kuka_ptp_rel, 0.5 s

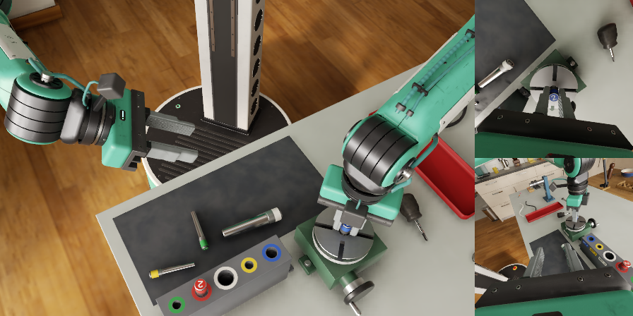R joints 78 2 -73 64 -55 70 -66, 578 220 229, -43 75 -50, 87 50 0, 40. L joints 109 71 -121 99 94 -76 26, 548 485 96, 0 0 -100, 0 100 0, 17. Torso joints 648. Camera 937 444 785, -53 -21 -82, -37 93 0

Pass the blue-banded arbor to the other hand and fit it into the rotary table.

R: PTP_REL {A1 0.03, A2 0.09, A3 0.03, A4 0.13, A5 0.01, A6 -0.02, A7 0.07}
L: PTP_REL {A1 0.75, A2 0.22, A3 0.66, A4 0.25, A5 0.27, A6 -1.33, A7 0.02}
L: GRIP(0.3)
